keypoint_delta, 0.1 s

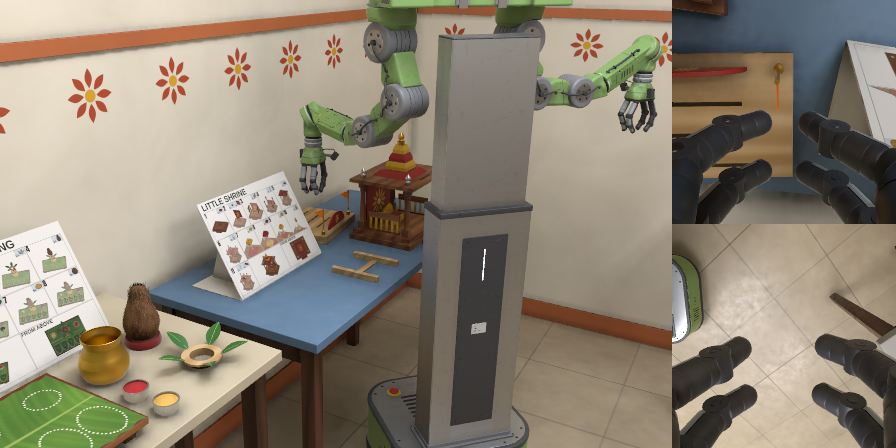R 996 495 2298, 0 100 0, 93 0 36, 40, tips 18 -28 147, 18 28 147, -18 27 147, -18 -27 147. L -76 702 2276, 0 100 -1, -42 -1 -91, 16, tips 19 16 147, 18 -16 147, -18 -16 146, -18 16 146. Base. Camera 895, 0 34 94, 100 0 0

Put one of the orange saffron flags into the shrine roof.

R500500500505500501497500498t501500500i500500500m500500500r500500500 L505532502502501506496500499t500500500i500499500m500500500r500500500 B500500500
